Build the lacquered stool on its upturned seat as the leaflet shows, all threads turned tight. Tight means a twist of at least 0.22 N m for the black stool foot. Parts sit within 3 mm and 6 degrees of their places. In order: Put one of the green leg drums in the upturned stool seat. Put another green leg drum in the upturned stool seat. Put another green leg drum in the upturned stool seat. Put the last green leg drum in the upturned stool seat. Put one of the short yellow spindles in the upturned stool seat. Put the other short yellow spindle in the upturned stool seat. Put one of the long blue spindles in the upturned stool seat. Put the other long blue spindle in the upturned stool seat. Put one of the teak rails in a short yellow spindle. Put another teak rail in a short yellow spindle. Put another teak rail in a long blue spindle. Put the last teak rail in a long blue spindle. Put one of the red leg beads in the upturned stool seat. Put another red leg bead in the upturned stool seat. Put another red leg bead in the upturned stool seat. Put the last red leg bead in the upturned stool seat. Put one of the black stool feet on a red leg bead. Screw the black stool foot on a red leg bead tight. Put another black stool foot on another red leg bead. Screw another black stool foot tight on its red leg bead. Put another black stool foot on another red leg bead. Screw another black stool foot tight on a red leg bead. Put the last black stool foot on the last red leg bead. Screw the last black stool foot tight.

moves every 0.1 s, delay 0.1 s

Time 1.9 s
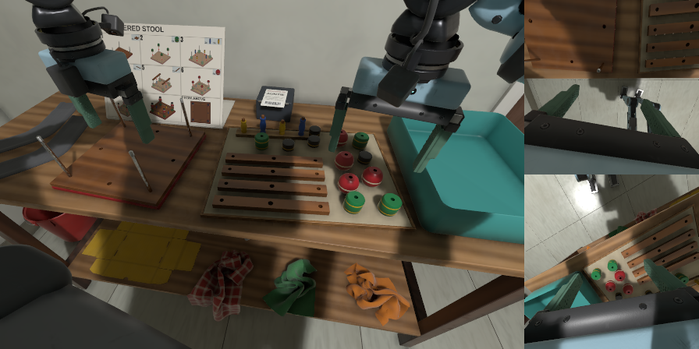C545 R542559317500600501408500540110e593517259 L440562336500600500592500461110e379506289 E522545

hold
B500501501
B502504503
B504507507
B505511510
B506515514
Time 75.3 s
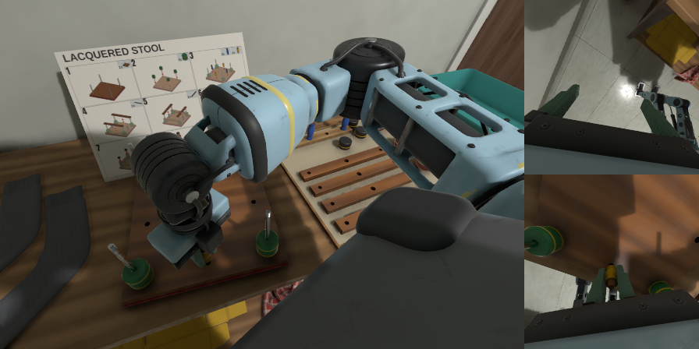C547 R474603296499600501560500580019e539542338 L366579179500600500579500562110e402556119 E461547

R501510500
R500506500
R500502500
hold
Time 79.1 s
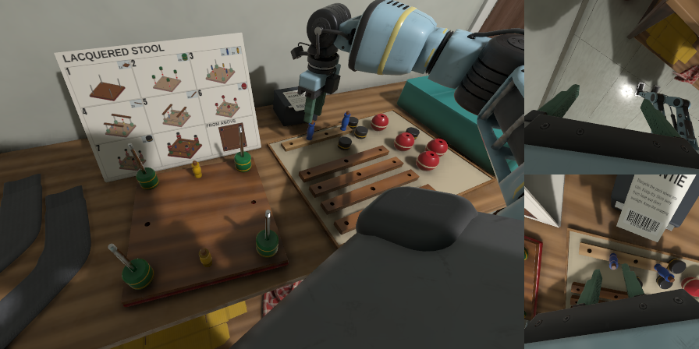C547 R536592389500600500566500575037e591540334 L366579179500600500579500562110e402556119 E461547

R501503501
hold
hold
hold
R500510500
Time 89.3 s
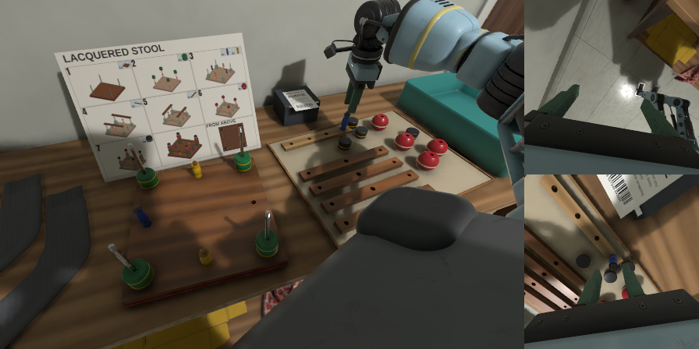C547 R564592400499600501507500600037e598541330 L366579179500600500579500562110e402556119 E461547

hold
hold
hold
hold
R500510500
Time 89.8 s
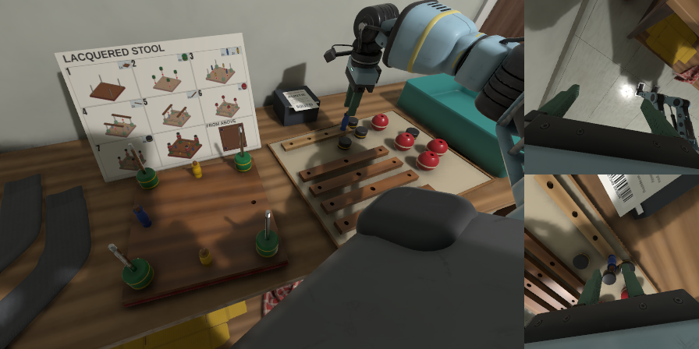C547 R564593400499600500507500600037e598541330 L366579179500600500579500562110e402556119 E461547

R499520500
R499524500
R499521501
R500517500
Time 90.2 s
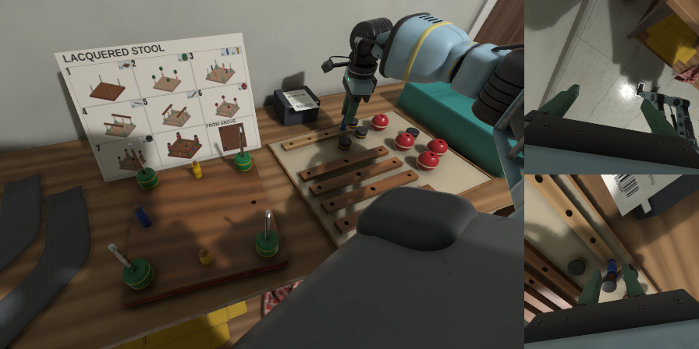C547 R564602400499600500507500600037e598543330 L366579179500600500579500562110e402556119 E461547

R500513500
R501506500
hold
R500500500
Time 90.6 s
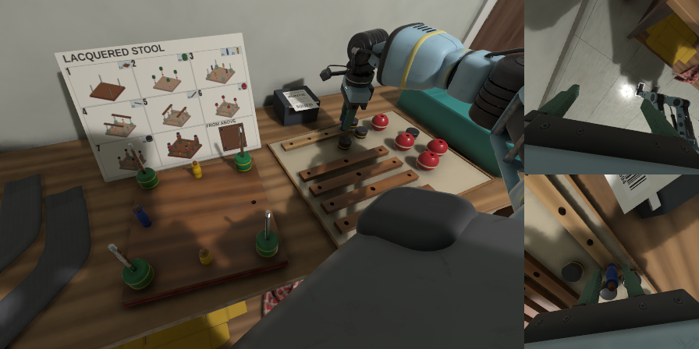C547 R564605400499600500506500600037e598544330 L366579179500600500579500562110e402556119 E461547

R500500500500500499463
hold
R500500500500500500500
hold
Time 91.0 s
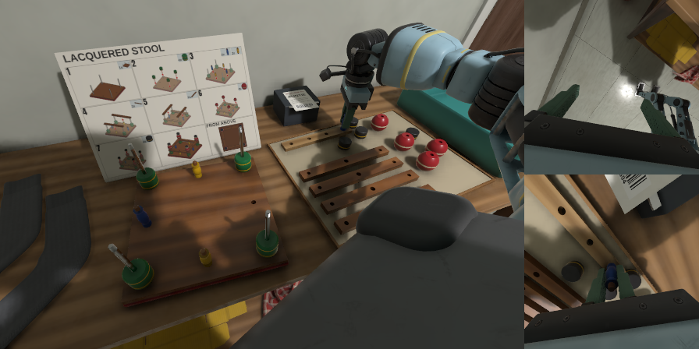C547 R564606400500600500506500600019e598544330 L366579179500600500579500562110e402556119 E461547

hold
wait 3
R499488499
R497476497
R486471486500501500500
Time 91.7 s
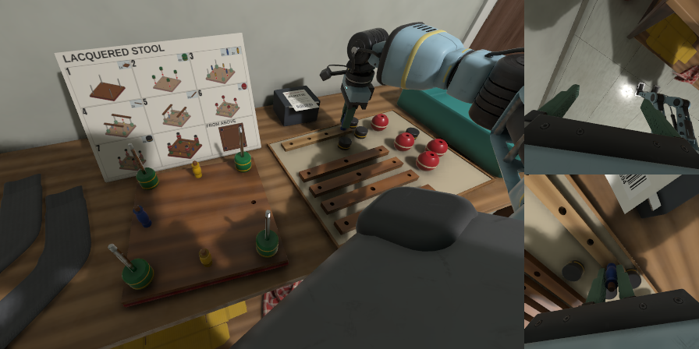C547 R564604400500600500507500600019e598544330 L366579179500600500579500562110e402556119 E461547

R474475473500502500500
R467486465500503500500
R464497461499504500500e507496496
R462503460499504500500
